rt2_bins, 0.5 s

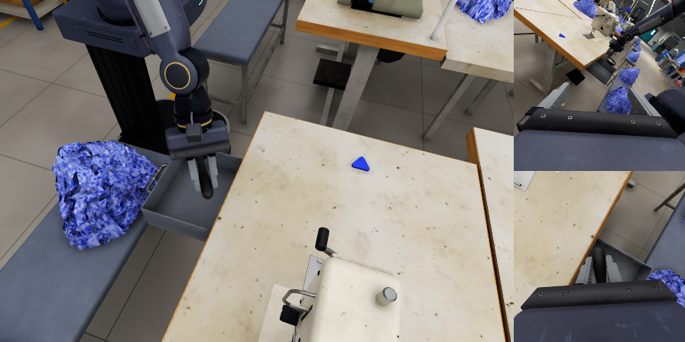R 453 -555 821, 23 -35 -91, -83 -55 0, 24. L 345 70 974, 25 -91 -32, -83 -38 42, 110. Camera 635 -874 1342, -14 59 -80, 95 30 5

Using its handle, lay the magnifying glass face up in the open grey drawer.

0 118 125 52 128 128 129 255 128 128 128 128 128 128 0
